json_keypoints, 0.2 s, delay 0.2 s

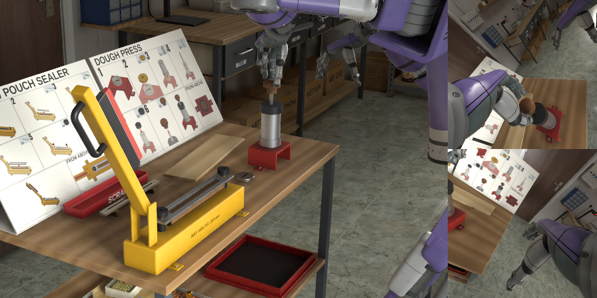R 372 -196 175, 0 0 -100, 100 0 0, 96, tips 15 -12 123, 21 106 124, 4 106 125, -13 107 122. L 423 68 230, 3 1 -100, -77 64 -1, 47, tips 15 -14 125, 24 -77 126, 6 -77 125, -11 -42 58. Base. Camera -506 1616 737, 53 -77 -36, -82 -57 1
{"right": {"points": [371.8, -195.8, 294.5, 313.9, -195.8, 174.5, 429.9, -195.8, 174.6], "thumb": [14.9, -12.0, 123.1], "index": [21.1, 105.6, 124.2], "middle": [3.9, 106.3, 125.3], "ring": [-12.6, 106.7, 121.6]}, "left": {"points": [420.3, 66.6, 349.7, 397.4, 89.1, 229.2, 449.2, 46.0, 230.2], "thumb": [14.9, -14.4, 124.8], "index": [24.4, -76.6, 125.8], "middle": [6.3, -76.9, 125.5], "ring": [-10.7, -41.8, 57.9]}, "base": [0.0, 0.0, 0.000]}

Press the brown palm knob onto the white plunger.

{"right": {"points": [371.7, -195.8, 294.0, 313.7, -195.7, 174.0, 429.7, -195.7, 174.0]}, "left": {"points": [405.1, 103.0, 388.5, 375.1, 129.6, 268.3, 437.8, 77.5, 268.7], "thumb": [14.9, -6.3, 124.8], "index": [23.7, -86.3, 125.7], "middle": [6.3, -86.3, 125.5], "ring": [-10.5, -40.6, 65.0]}}
